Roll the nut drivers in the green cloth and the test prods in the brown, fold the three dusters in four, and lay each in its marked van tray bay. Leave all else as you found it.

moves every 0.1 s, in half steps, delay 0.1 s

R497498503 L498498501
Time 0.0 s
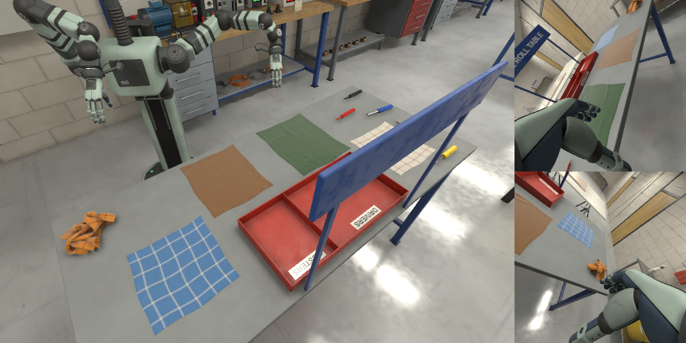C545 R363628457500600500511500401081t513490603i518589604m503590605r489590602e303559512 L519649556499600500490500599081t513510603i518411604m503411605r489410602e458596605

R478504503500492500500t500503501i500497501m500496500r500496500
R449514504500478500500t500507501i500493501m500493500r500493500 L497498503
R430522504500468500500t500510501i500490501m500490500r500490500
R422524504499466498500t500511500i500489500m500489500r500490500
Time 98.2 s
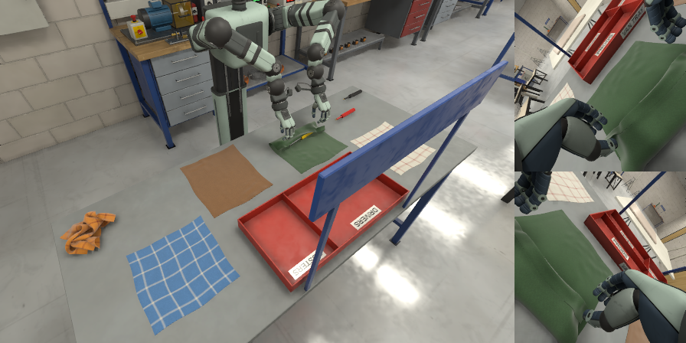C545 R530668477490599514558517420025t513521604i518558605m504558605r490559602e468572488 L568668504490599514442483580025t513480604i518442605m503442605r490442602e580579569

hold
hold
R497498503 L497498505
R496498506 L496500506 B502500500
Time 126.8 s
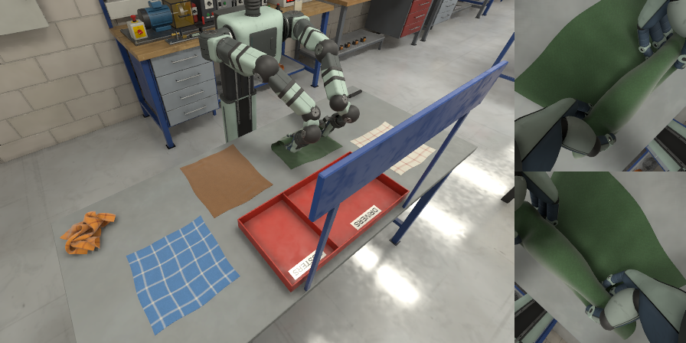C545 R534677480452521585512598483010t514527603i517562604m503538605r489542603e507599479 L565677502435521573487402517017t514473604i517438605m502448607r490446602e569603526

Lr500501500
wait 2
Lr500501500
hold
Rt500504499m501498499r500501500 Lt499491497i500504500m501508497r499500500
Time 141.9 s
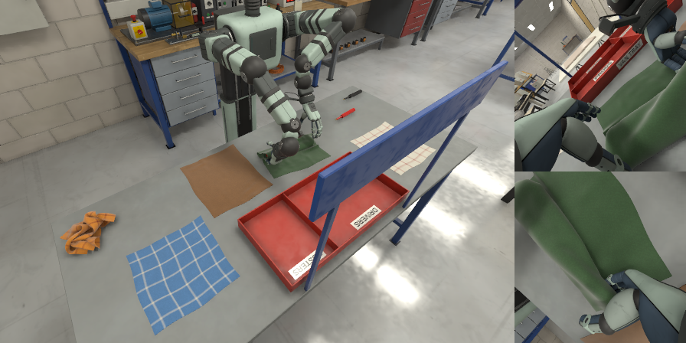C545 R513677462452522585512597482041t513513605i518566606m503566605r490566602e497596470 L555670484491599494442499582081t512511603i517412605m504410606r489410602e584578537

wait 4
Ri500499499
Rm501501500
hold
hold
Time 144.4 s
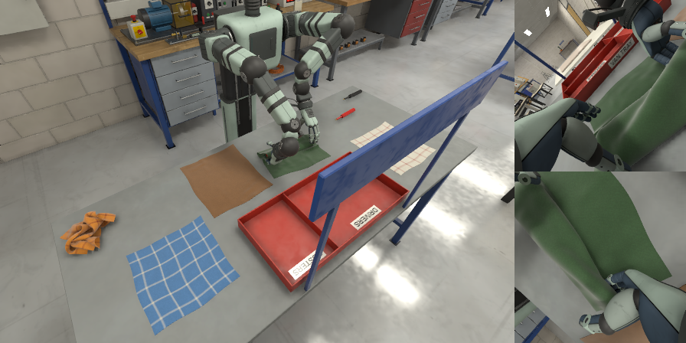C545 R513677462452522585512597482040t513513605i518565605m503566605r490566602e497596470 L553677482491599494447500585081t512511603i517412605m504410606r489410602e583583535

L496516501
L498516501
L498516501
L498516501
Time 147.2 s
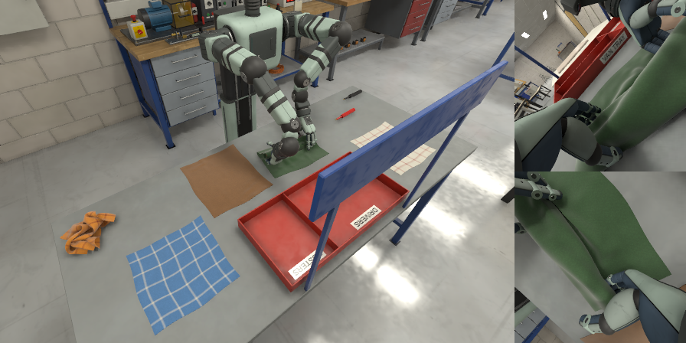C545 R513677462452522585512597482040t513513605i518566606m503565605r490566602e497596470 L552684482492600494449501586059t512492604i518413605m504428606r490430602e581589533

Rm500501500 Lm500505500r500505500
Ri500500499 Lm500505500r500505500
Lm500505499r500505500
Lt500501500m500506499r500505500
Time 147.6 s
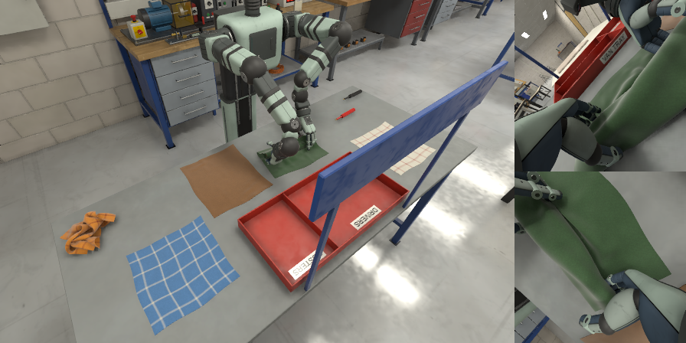C545 R513677462452522585512597482040t513513605i518566605m503566605r490566602e497596470 L552684482492600495449501586058t512492605i518413605m504430606r490436602e581589533

Lr500505500
Ri500499500 Lm500505500r500505500
Lm500505500r500506500
Lm500505500r500506500
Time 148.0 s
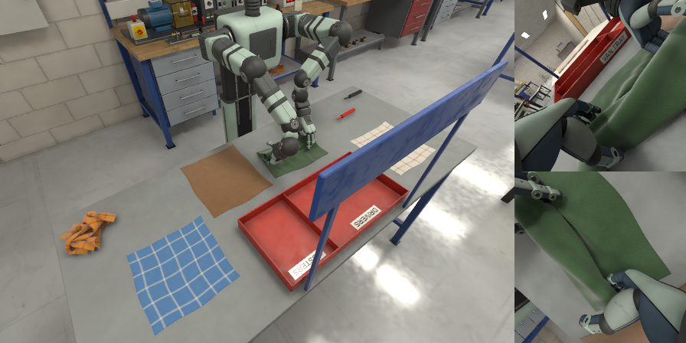C545 R513677462452522585512597482041t513513605i518566605m503566605r490566602e497596470 L552684482492600495449501586058t512494604i518413605m504434605r490441602e581589533

Lt500499500m500506500r500506500
Lt500499500m500506500r500506500
Lm500506499r500506500
Lm500506499r500506499
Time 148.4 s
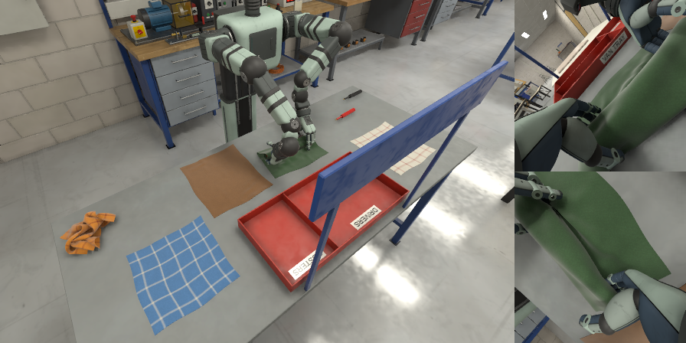C545 R513677462452522585512597482041t513513605i518566605m503566605r490566602e497596470 L552684482492600495449501586057t512495604i518413605m504439606r490449603e581589533

Ri500499501 Lm500506499r500506499
Lm500505500r500506499
Lt500499500m500505500r500505500
Lm500505500r500505500
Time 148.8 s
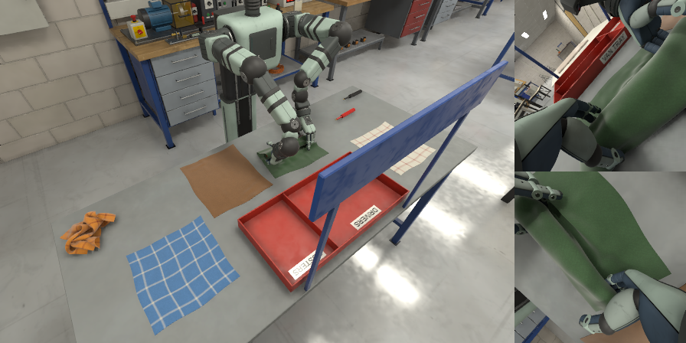C545 R513677462452522585512597482040t513513605i518566606m503566605r490566602e497596470 L552684482492600495449501586055t512496604i518413605m504444606r489455602e581589533

Lm500506500r500506500
Lm500506499
Lm500506499
Ri500499499 Lm500506499r501503499
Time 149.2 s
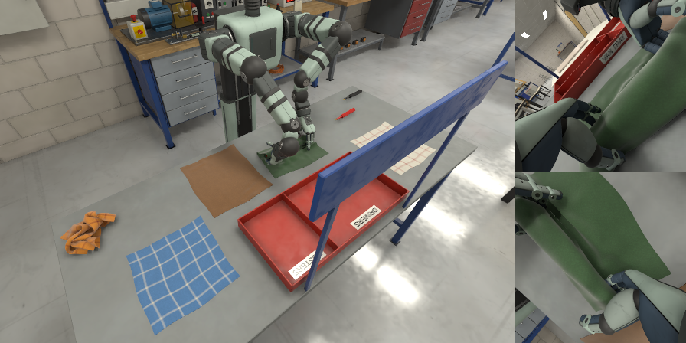C545 R513677462452522585512597482040t513513605i518566606m503566605r490566602e497596470 L552684482492600495449501586054t512497604i518413605m504449606r489459603e581589533

Lm500506499
Lm500506499
Lt500497500m500507499
hold
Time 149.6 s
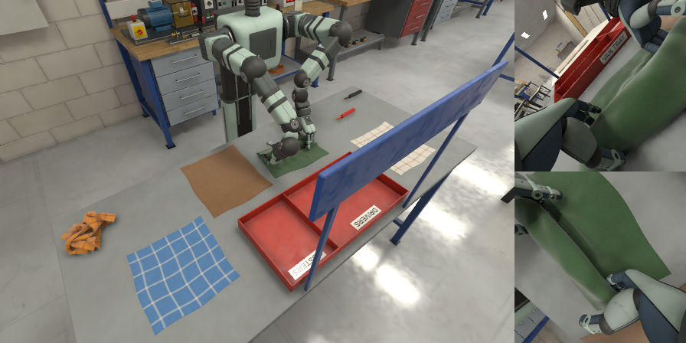C545 R513677462452522585512597482040t513513605i518565605m503566605r490566602e497596470 L552684482492600495449501586053t512498604i518413605m503453606r489460603e581589533

Lm500507499
Rm499500500 Lm500507499
Ri500501500 Lt500492501i500502501m500502499r500481499
Lt501487500i499505501m501503497
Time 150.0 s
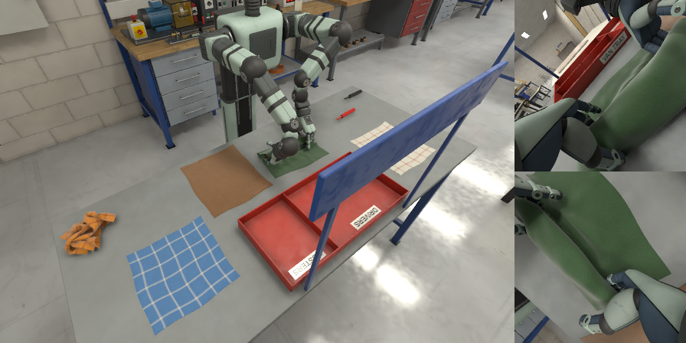C545 R513677462452522585512597482040t513513605i518565605m503566605r490566602e497596470 L552684482492600495449501586050t512498604i518413605m503458607r490460603e581589533

Li499505501
Lt501488500i500504501
Rm500501500 Lt500489500i500503501m500506498r500499500
Rm501501500 Lm500507498r500502500
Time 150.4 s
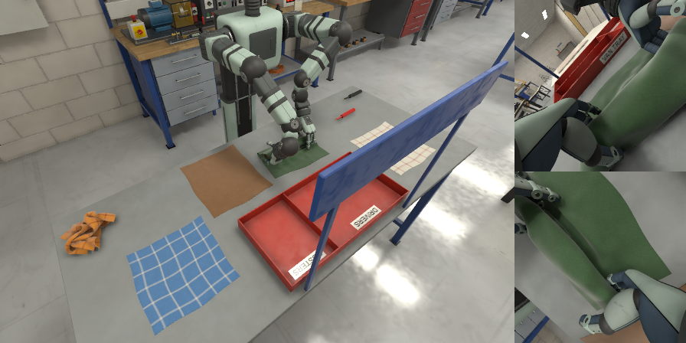C545 R513677462452522585512597482041t513513605i518566605m503566605r490566602e497596470 L552684482492600495449500586043t513493605i517418606m504456606r490442602e581589533

Li500502500
hold
Lt501490499
hold
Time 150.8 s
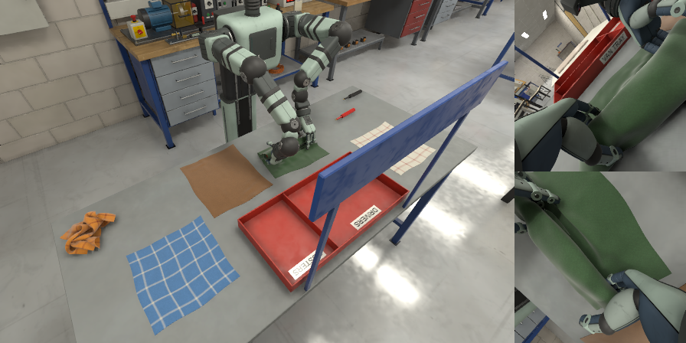C545 R513677462452522585512597481041t513513605i518566605m503566605r490566602e497596470 L552684482492600495449500586041t512492605i517421607m503456607r490444602e581589533

Ri500499501 Li500501500m500508497
Lt501489499r500501500
hold
Rm500499500 Li500501500
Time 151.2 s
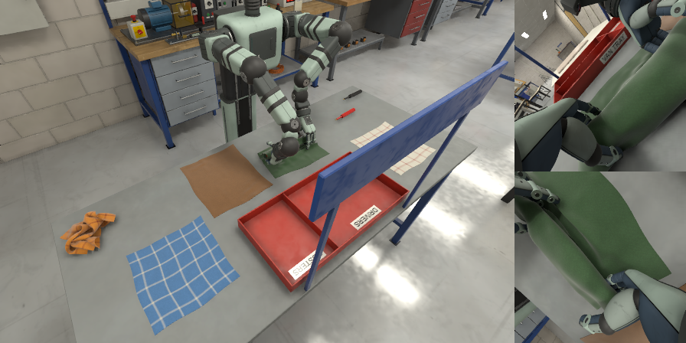C545 R513677462452522585512597481041t513513605i518566606m504566605r490566602e497596470 L552684482492600495449501586041t512492604i517422607m502456607r490444602e581589533

Rm500499500 Lm502509496r500501500
hold
Rm500501500 Lt501488499
Ri500500499
hold
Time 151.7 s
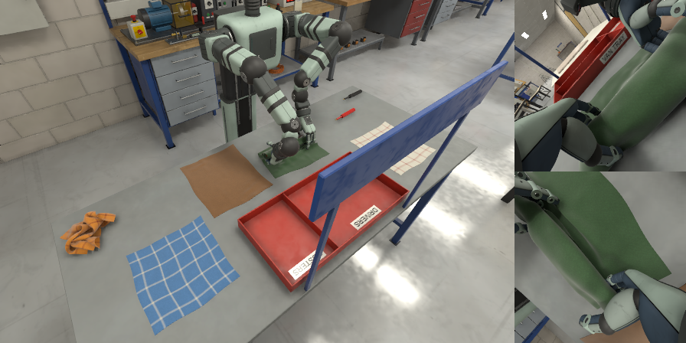C545 R513677462452522585512597482040t513513605i518565606m504565605r490566602e497596470 L552684482492600495449500586040t513492604i517423607m503456607r490445602e581589533

hold
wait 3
Ri499500500
hold
R499494503m499500500
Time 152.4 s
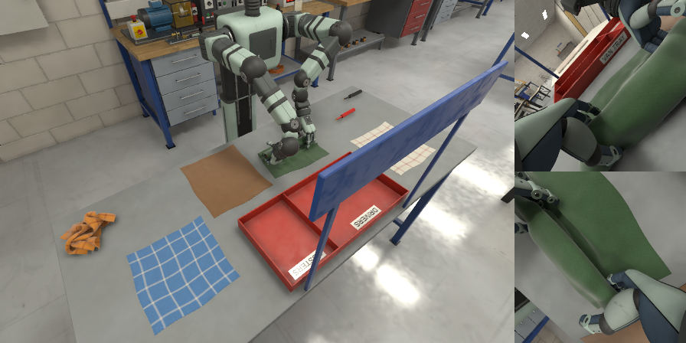C545 R513677462452522585512597482040t513513605i517565605m504566605r490566602e497596470 L552684482492600495449500586040t513492604i517423607m503456608r490445602e581589533

R499490503497496499500
R499488503497494499500
R499490504497494499500i500500501
R496492501i501500501m501500500
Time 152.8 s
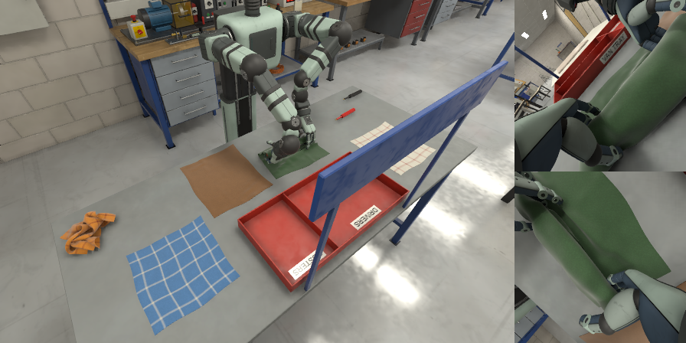C545 R513676462450524583514597481041t513513605i517566605m503566605r490566602e497593471 L552684482492600495449500586040t513492604i517423607m503456608r490445602e581589533

R491496497
R487498494
R487498494
R487498494 Lr500501500
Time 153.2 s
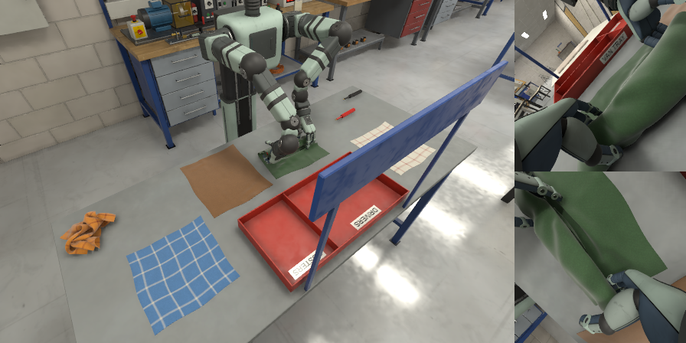C545 R511675460449524583514597480041t513513605i518566606m504566605r490566602e497593470 L552684482492600495449500586039t514491604i517423607m503457608r490445602e581589533

R487498494i500499499
R489498493
R490500495i499499499
R488500495
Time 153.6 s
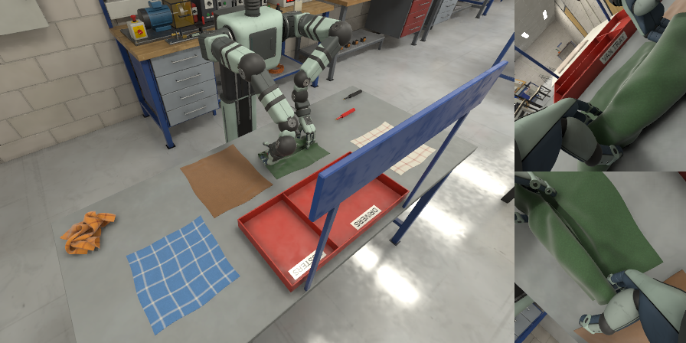C545 R509675458450524583514597480040t513513605i518566605m504566605r490566602e496593469 L552684482492600495449500586039t514491604i517423607m503457607r490446602e581589533

R487498494
R489498493i500499500
R490498495 Li500501499
R488498495
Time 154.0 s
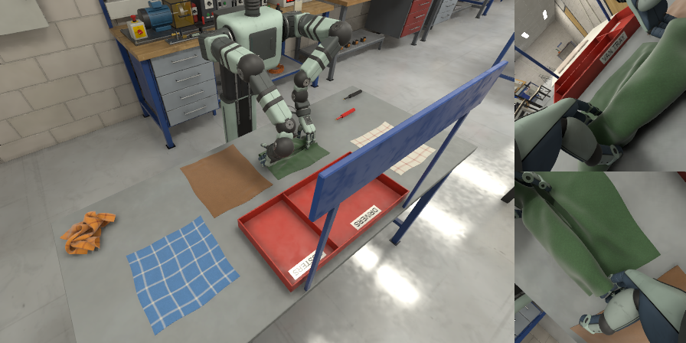C545 R506675456450524583514597480040t513513605i517565605m504566605r490566602e495593469 L552684482492600495449500586039t514491604i517423607m503457607r490446602e581589533

R487498494i500500501
Lt499488499i500501500r500501500
Ri500501500
hold
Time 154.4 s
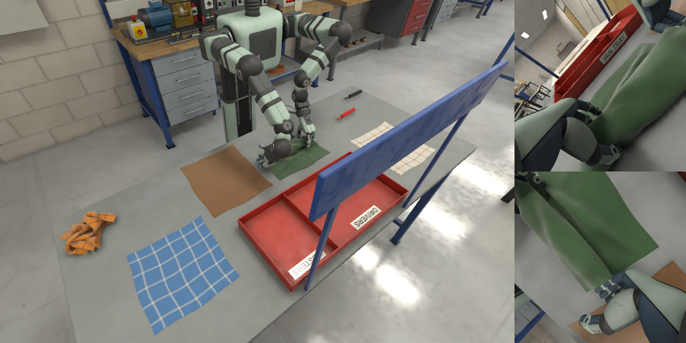C545 R505675455450524583514597480040t513513605i517565606m504566605r490566602e494594468 L552684482492600495449500586038t514491604i517424606m503457607r490447602e581589533

hold
hold
R499498503
hold
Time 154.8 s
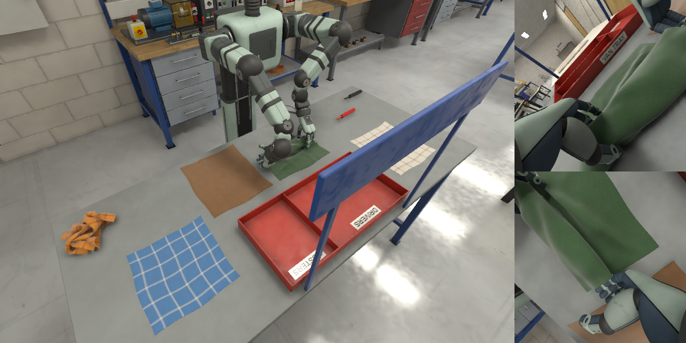C545 R505675455450524583514597480041t513513605i517566605m504566605r490566602e494594468 L552684482492600495449500586037t514490604i517425606m503457608r490447602e581589533

hold
hold
hold
hold
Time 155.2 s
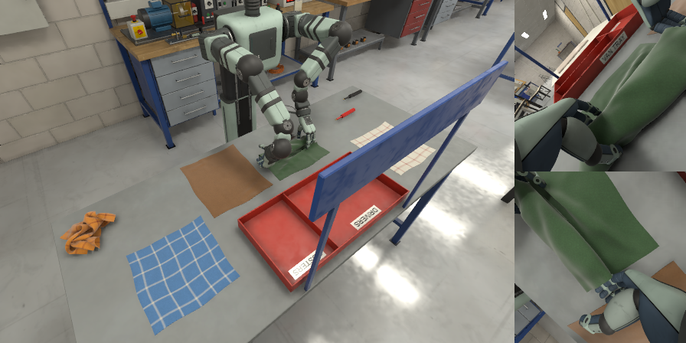C545 R505675455450524583514597480041t513513605i517566605m504566605r490566602e494594468 L552684482492600495449500586037t514490604i517425606m503457608r490447602e581589533

hold
hold
hold
hold
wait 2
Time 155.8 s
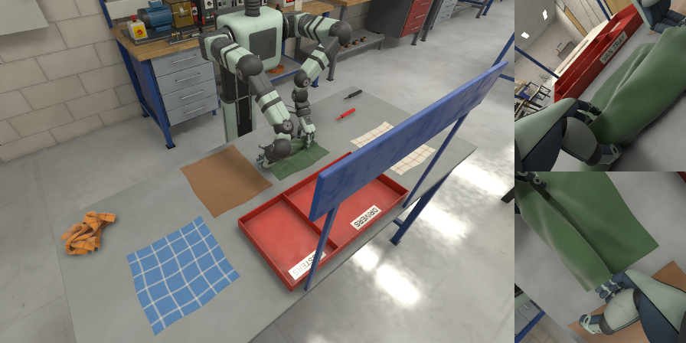C545 R505675455450524583514597480041t513513605i517566605m504566605r490566602e494594468 L552684482492600495449500586037t514490604i517425606m503457608r490447602e581589533

hold
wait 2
R493498498
R487498494
R484496490e500516500
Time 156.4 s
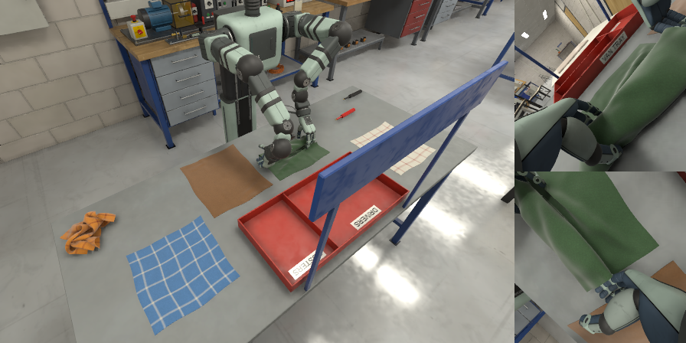C545 R504675454450524583514597480041t513513605i517566605m504566605r490566602e494594468 L552684482492600495449500586037t514490604i517425606m503457608r490447602e581589533

R484496490
R485498492
R484496490497500499500
R487490492487500494500
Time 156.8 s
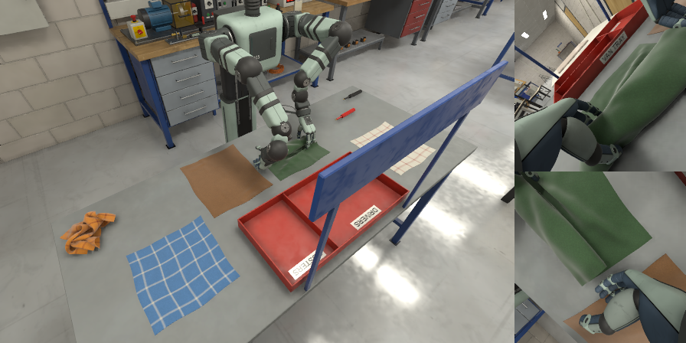C545 R501675452450524583514597480041t513513605i517566605m504566605r490566602e493595468 L552684482492600495449500586037t514490604i517425606m503456608r490447602e581589533

R489484491479500486500
R491480492475498481500
R492478494473498481500
R492478494473500481500
